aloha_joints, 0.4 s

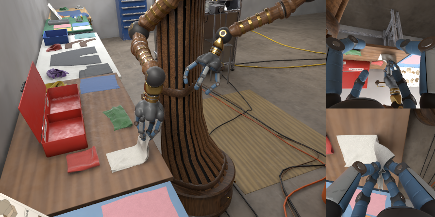R joints 7 -53 49 122 25 -82 -47, -41 -587 947, -15 -15 -98, 99 2 -15, 5, tips 0 -11 180, 14 2 182, -1 14 182, -11 -2 180. L joints -20 79 -133 127 19 -42 16, 70 -237 1059, -28 -50 -82, 90 16 -40, 99, tips 0 59 179, 60 0 179, 0 -60 179, -60 0 179. Torso joints 622. Base. Camera 443 -1317 1599, -41 76 -51, 89 45 -3
[-0.350, 1.382, -2.316, 2.214, 0.336, -0.738, 0.273, 0.51, 0.000, 0.059, 0.179, 0.060, 0.000, 0.179, 0.000, -0.060, 0.179, -0.060, 0.000, 0.179, 0.119, -0.924, 0.847, 2.134, 0.434, -1.438, -0.812, 0.03, 0.000, -0.011, 0.180, 0.014, 0.002, 0.182, -0.001, 0.014, 0.182, -0.011, -0.002, 0.180, 0.622, 0.000, 0.000, 0.000]

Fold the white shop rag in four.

[-0.350, 1.382, -2.316, 2.214, 0.336, -0.739, 0.274, 0.51, 0.000, 0.060, 0.179, 0.060, 0.000, 0.179, 0.000, -0.060, 0.179, -0.060, 0.000, 0.179, 0.101, -0.891, 1.032, 2.026, 0.667, -1.470, -1.009, 0.00, 0.000, 0.003, 0.172, -0.012, 0.000, 0.167, 0.000, -0.012, 0.167, 0.011, 0.000, 0.166, 0.622, 0.000, 0.000, 0.000]
